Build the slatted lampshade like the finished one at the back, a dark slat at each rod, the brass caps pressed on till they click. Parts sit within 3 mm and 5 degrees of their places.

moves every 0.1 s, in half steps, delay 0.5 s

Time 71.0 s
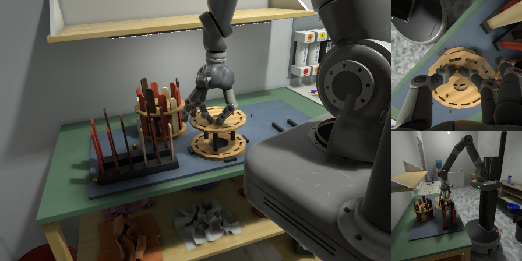C527 R509593451496600493412500547009t500483674i530594676m500515677r470595676e534451395

R500500498t500514494m500478490
R500498498t500504499m500493498
Rt500499500m500501500
R500496500t500498500m500502500
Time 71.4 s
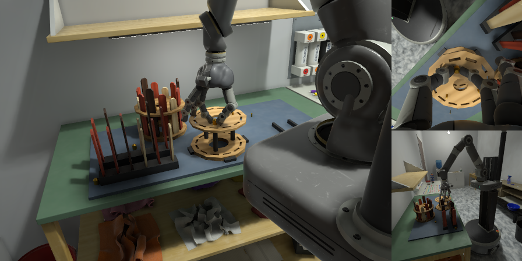C527 R509593451496600492411500546009t500483674i530594676m500515677r470595676e534451395

R500490498502500500500t500497500m500503500
R500482498504500498500t500497500
R498480496509500495500i500502499m500502500r500502499
R496482498513500491500t500498500i500513494m500502500r500512494
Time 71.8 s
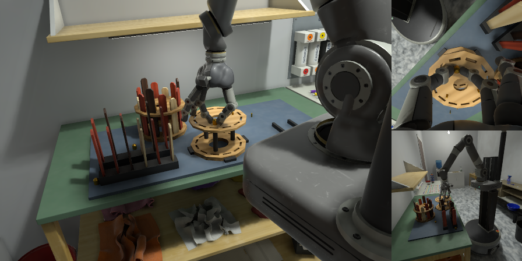C527 R509593451496600492411500546011t500482675i530594676m500516677r470595676e535450394

R498490498t500498500i500520489m500502500r500520489
Rt500498500m500502500r500517490
R502500502502500500500t500498501i500516489r500515490
Ri500512491r500512491
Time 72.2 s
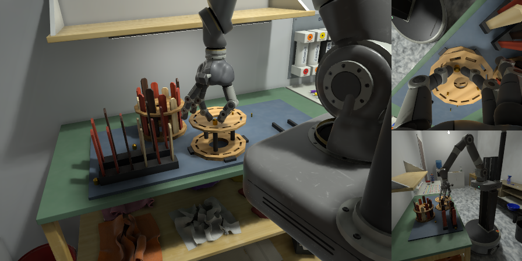C527 R509590451497600495411500546017t500479675i530594676m500519678r470595676e535449392

R500498500500500500500i500509493r500509493
R500500500i500505496m500501500
Rt500504500m500497500r500502498
Rt500505500i500501499m500496500
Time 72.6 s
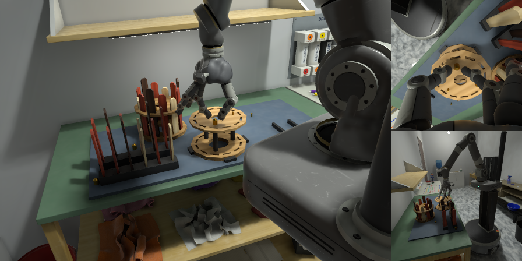C527 R509588451500600500411500546021t500477675i530613666m500521678r470613666e534447388

Rt500505500
Rt500505500m500496500
Rt500505500m500496500
Rt500505500m500496500
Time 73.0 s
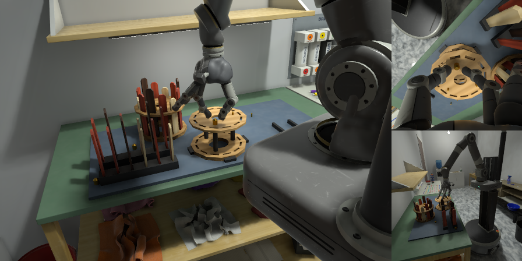C527 R509588451500600500411500546023t500476676i530624657m500522678r470624658e535447387

Rt500505500m500496500
Rt500505500m500496500
Rt500505500m500496500
Rt500505500m500496500
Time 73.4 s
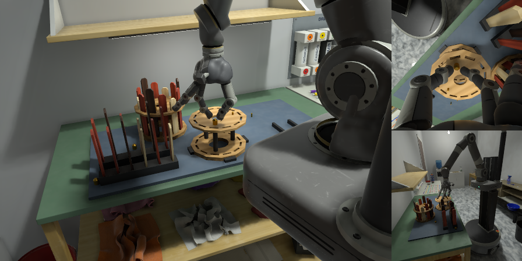C527 R509588451500600500411500546013t500481676i530623658m500517678r470624657e535447388

Rm500496500
R500504500m500495500
R500510500t500506497i500500499m500491496r500498501
R500512500t500504498i500495504m500495498r500493506
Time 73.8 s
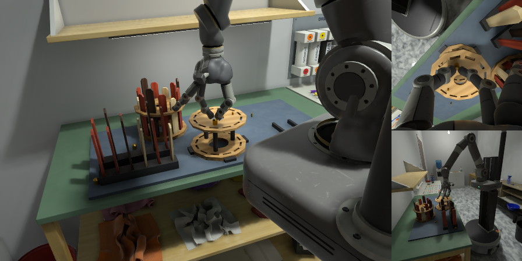C527 R509588451500600500411500546002t500487676i530623658m500513678r470624657e535447388

R500512500t500506498m500492497r500493506
R500514498m500492497
R500518498i500503497r500496503
R500522500
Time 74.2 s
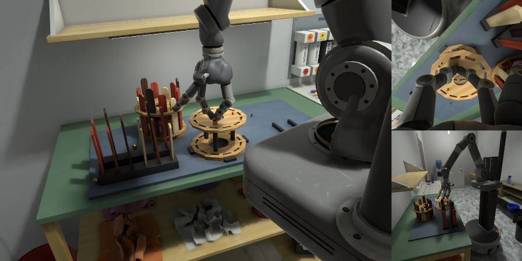C527 R509589451500600500411500546000t500490676i530623658m500510679r470624657e534447388

R502526500
R500530500
R500534500
R500502504i500506495r500501499
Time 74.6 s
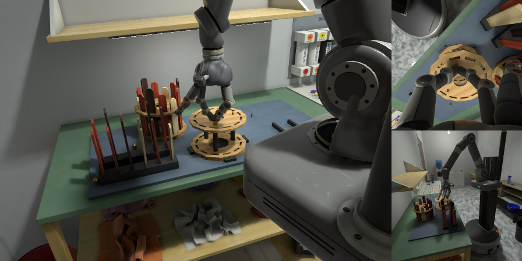C527 R509590451500600501411499546000t500491675i530615666m500510678r470617663e534448389

R500502502
hold
R500506500t500506498m500491496
Rm500489496r500499501
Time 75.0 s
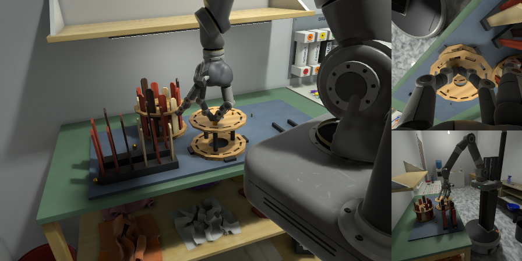C527 R509590451499600501412499547000t500492675i530614666m500511678r470615664e534448389

Rt500507497i500504497m500488495r500498502
R500504498i500505496
R500492498t500501499m500494497r500501499
R496476498t500490500i500505496m500505499r500506495
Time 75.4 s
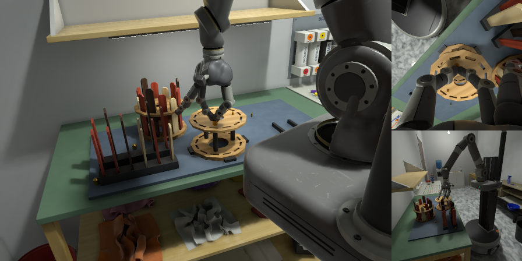C527 R509589451500600500411500546000t500492675i530615665m500510678r470616664e534448389

R482452498500494500500t500483501i500505496m500513500r500510492
R462434496500488500500t500484500i500505496m500513500
R436432492500482502500i500504496
R419442490500476502500t500494500
R408452491500474500500
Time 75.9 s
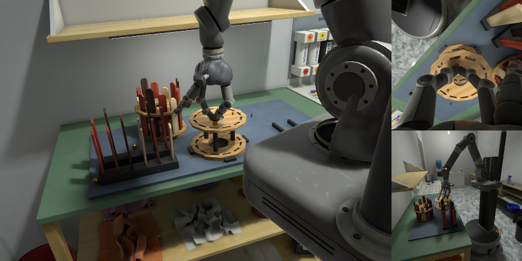C527 R509589451500600500411500547000t500492675i530618663m500510678r470615665e534447388

R404458491500474500500
R400464490500474502500
R400468490500472502500
R398474490500472502500
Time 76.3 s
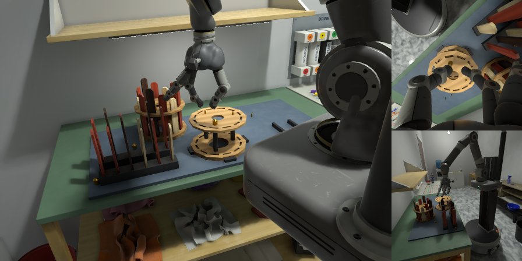C527 R500576450499600501408499539022t500477676i530623659m500522678r470625657e537444382

R396480490498472502500
R396484490500472502500
R396490492500474502500
R396496490500472502500
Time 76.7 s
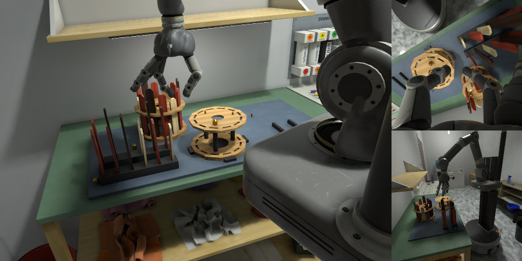C527 R479566447498600500402498519026t500474676i530625657m500523678r470625657e532445381

R398506492502472502500
R404520493502474502500
R418530494502478502500
R448538496500488502500
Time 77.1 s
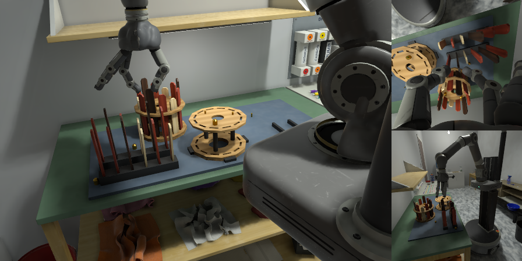C527 R456561445498600499400498497026t500474676i530625657m500523678r470625657e523450384

R480538500500496502500
R496526500502498502500
R502514500
R502508498
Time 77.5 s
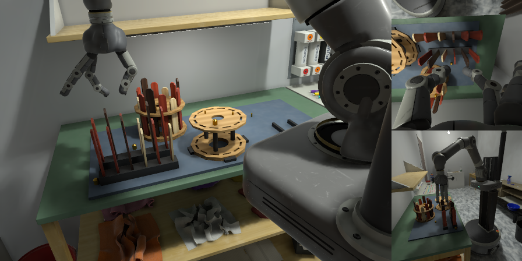C527 R434562443498600499403498476026t500474676i530625657m500523678r470625657e510460389

hold
hold
hold
hold
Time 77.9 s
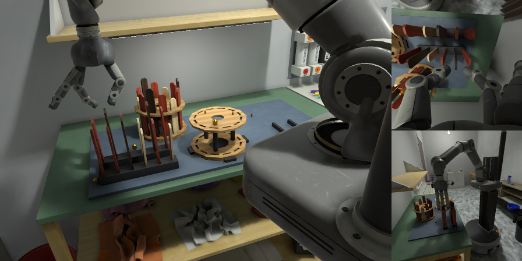C527 R426570442498600499405497470026t500474676i530625657m500523678r470625657e505465392

R500506502t500505500m500496500
R500512502
R498518502m500496500
R500520502t500505500m500496500
R500518500t500504500m500496500
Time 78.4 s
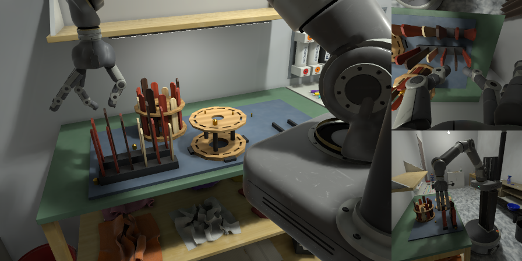C527 R426571442497600499405497470026t500474676i530625657m500523678r470625657e505465392

R500514500t500504500m500496500
R500508500t500504500m500496500
R500506500t500504500m500496500
Rt500504500m500496500
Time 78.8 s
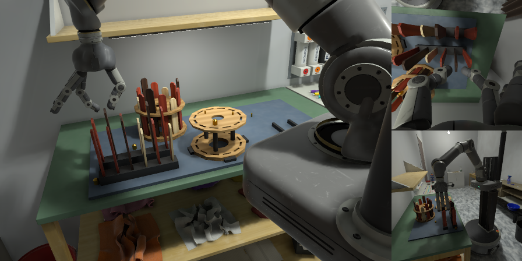C527 R426573443497600499405497470018t500478676i530625657m500520678r470625657e504466392

R502498500t500504500m500495500
R502486500t500504500m500495500
R500470500t500502499m500497498
R500442500t500506497i500495504m500490495r500497503
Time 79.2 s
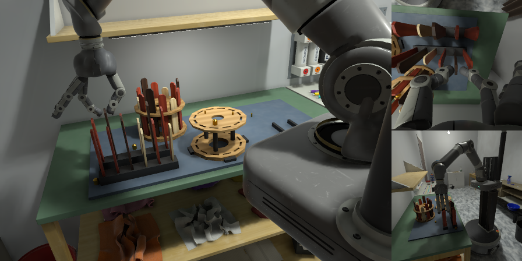C527 R426576443497600499405497470010t500482676i530625657m500516678r470625657e504467393

R498416500t500511494i500493506m500483491r500493506
R498402500498500500500t500512494i500493506m500481491r500491508e510478481
R498396498i500492506r500492506e510480481
R500396498498500500500i500492506r500492506
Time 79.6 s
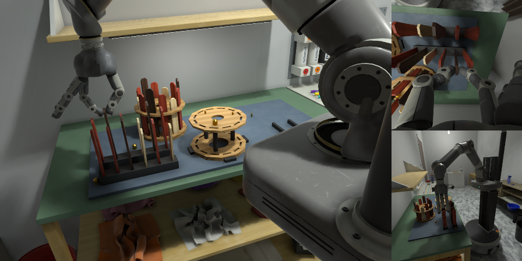C527 R426576443497600499405497470003t500486676i530625657m500512679r470625657e504467393

R508396501500500502500i500492505r500493505
R527402507500500504500i500492505
R547410512498500504500i500492505
R568428518498500504500i500492505r500501499
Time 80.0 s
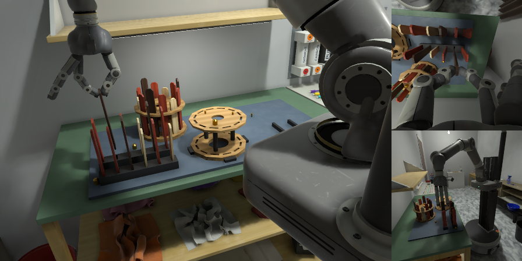C527 R426559443497600499405497470000t500487675i530619662m500511677r470619662e507462390

R586448522498500504500i500492505
R596468525i500491504
R600480526498502502500
R602492526i500495502
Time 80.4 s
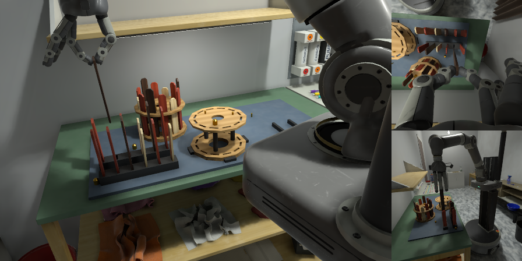C527 R428536443495600499405495470000t500487675i530609668m500511677r470607671e512457387

R604496526500500500500
R603500528500500500500
R601504528
R602510526
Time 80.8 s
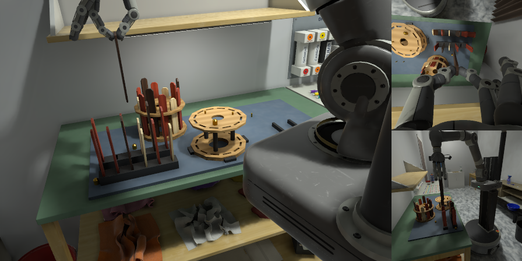C527 R446523448491600498405491470000t500487675i530600674m500511677r470603673e525448383

R602512526
R600514526
R599520528
R599524528
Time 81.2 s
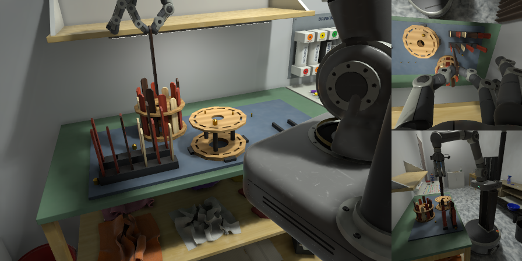C527 R469522454490599497405490470000t500487675i530595676m500511677r470603674e538443379

R600526526500500498500
R598530524
R592536523500500496500
R584546522
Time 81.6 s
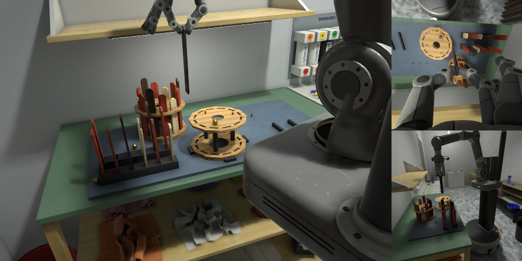C527 R492525460490599497405489471000t500487675i530595676m500511677r470603674e546440376

R572552521
R547550512500500498500
R520540504
R504526500
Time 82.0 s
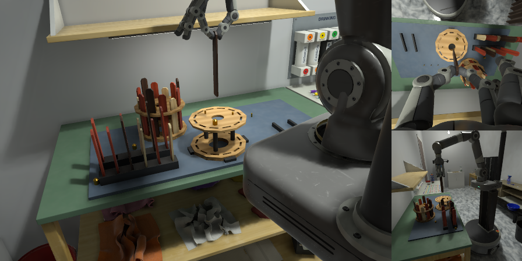C527 R514531466490599497405490470000t500487675i530595676m500511677r470603674e550439376

R500514500
R500508500
hold
R498502500
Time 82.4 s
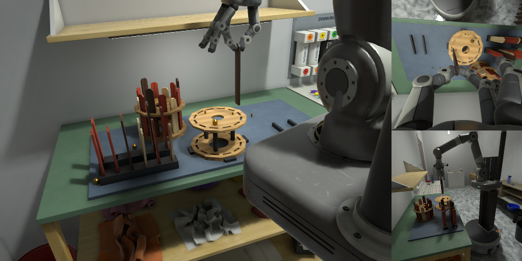C527 R530542470492600497405491470000t500487675i530595676m500511677r470603674e552440380

R500502500
hold
hold
hold
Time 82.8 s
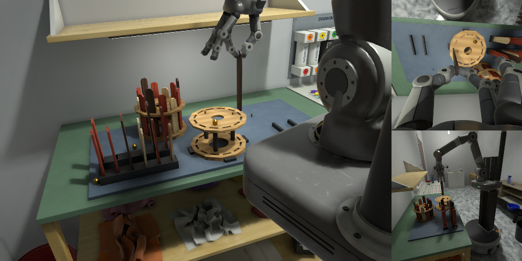C527 R530546470492600497405492470000t500487675i530595676m500511677r470603674e552441381

hold
hold
hold
R498500498
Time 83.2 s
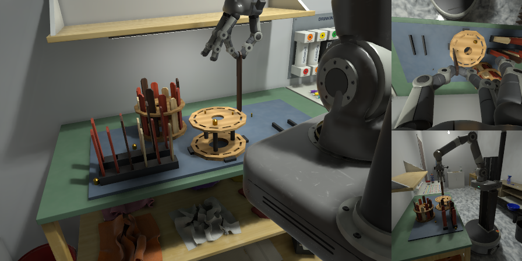C527 R530546470492600497405492470000t500487675i530595676m500511677r470603674e552441381

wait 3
R500506502
R500512504
R500520504
R500526502
R502540500
R504556498
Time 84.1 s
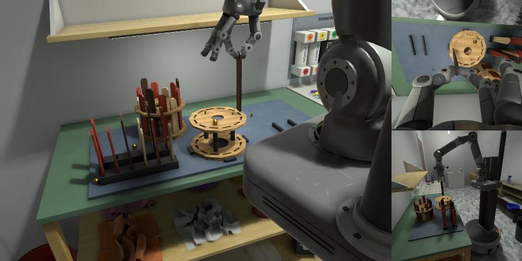C527 R530546470492600497405492470000t500487675i530595676m500511677r470603674e552441381

R504570498502502502500
R502574500
R502564500e487516529
R500552500
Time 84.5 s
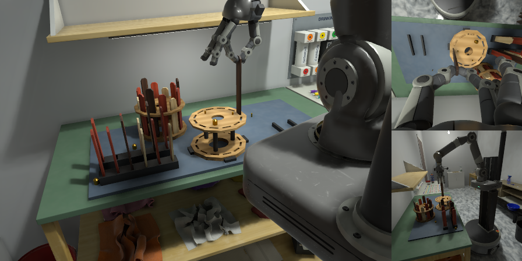C527 R530551470492600497405492470000t500487675i530595676m500511677r470603674e551442383

R498536498
R502524498
R502516500
R500512500
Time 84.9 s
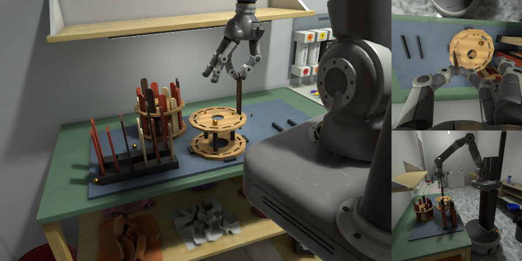C527 R531565470492600498405491471000t500487675i530595676m500511677r470603674e550444389

hold
hold
R500500500
hold
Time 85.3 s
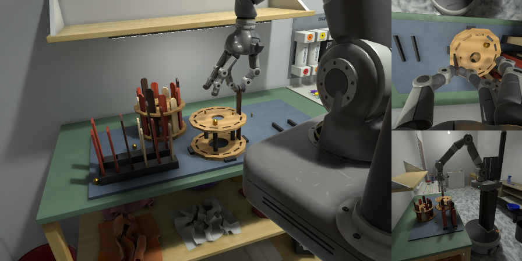C527 R531574470492600498405491471000t500487675i530595676m500511677r470603674e548447393

Rt500508497m500485494r500504498
R500498500t500503499m500495498r500502499
Rt500499500m500501500r500499500
R500498500t500498500m500502500r500498501
R500494500t500497500m500503500
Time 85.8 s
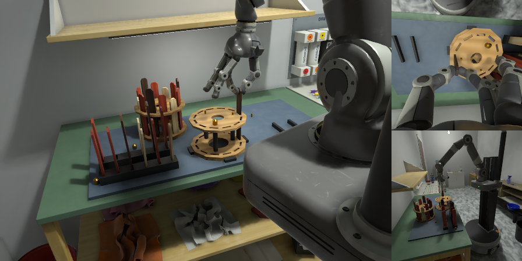C527 R531576470491600498405491471000t500487675i530595676m500511677r470603674e548447394

R500484500t500496500m500504500r500497502
R498470500t500490500i500514493m500509500r500511493
R490454497i500517491m500509500r500516489
R477444493t500492500i500520488r500514490
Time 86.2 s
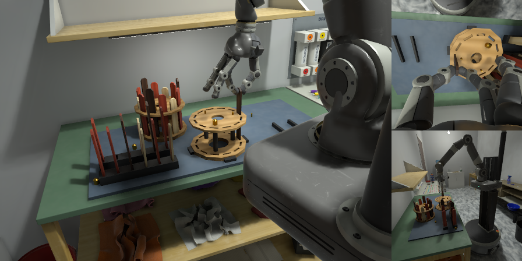C527 R531576470491600498405491471003t500486675i530595676m500513678r470603673e548447394

R447450486i500516489r500507495
R420462480498500498500i500513490r500507494
R402474474r500507494
R398484474i500504496r500505496
